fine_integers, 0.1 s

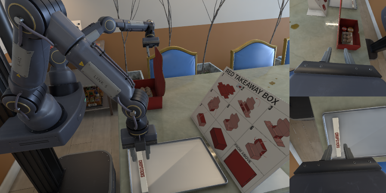R 438 -373 81, 0 0 -100, 100 1 0, 38. L 610 322 212, -3 -72 -69, -100 2 2, 40. Base. Camera 421 -770 571, 9 85 -52, 99 -14 -5
43798,-37288,8093,-22071,-22332,-53,3779,60998,32239,21184,17246,-17529,7202,4043,0,0,0

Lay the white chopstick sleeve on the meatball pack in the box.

43809,-37207,7836,-22073,-22328,-54,3779,60981,32234,21168,17249,-17533,7198,4043,0,-2,3
